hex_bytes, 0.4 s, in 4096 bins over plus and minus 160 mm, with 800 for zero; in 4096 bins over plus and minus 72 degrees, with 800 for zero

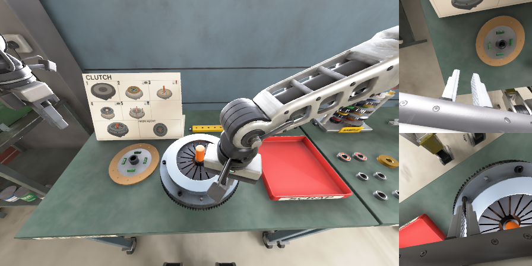R 68 344 156, 0 100 0, -96 0 28, 5. L -419 257 298, 1 100 -1, 94 -1 -34, 24. Base. Head 0 45. Camera 489, 0 71 71, 100 0 0

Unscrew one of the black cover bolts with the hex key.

80E7D081A8047FECB9FF2800800800800800800C8E800800800800800
